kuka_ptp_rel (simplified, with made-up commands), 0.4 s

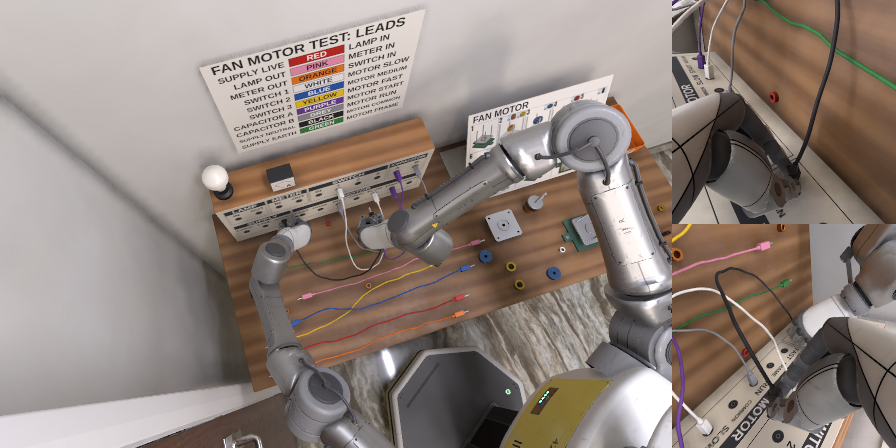R joints 117 47 -121 110 -125 47 -154, 646 -160 195, 51 -57 -64, 50 80 -32, 0, tips 17 41 135, 17 64 137, 7 49 68, -12 47 60. L joints 83 20 -117 39 -1 34 20, 846 -29 66, 74 -21 -64, 50 80 32, 0, tips 17 -39 134, 17 -62 134, 7 -48 68, -11 -47 60. Torso joints 754. Base. Camera 481 173 1187, 22 -25 -94, -77 -64 -1

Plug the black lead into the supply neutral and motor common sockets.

R: PTP_REL {A1 -0.09, A2 -0.03, A3 -0.06, A4 -0.31, A5 0.10, A6 -0.23, A7 -0.23}
L: PTP_REL {A1 -0.14, A2 -0.35, A3 -0.15, A4 -0.86, A5 0.19, A6 0.51, A7 -0.04}
L: GRIP(0.2)
L: SET_thumb({thumb_x 0.4, thumb_y 13.4, thumb_z 5.5})
L: SET_index({index_x -3.3, index_y -14.8, index_z 8.1})
SET_base({forward -0.2, left 0.1, turn_left 0.05})
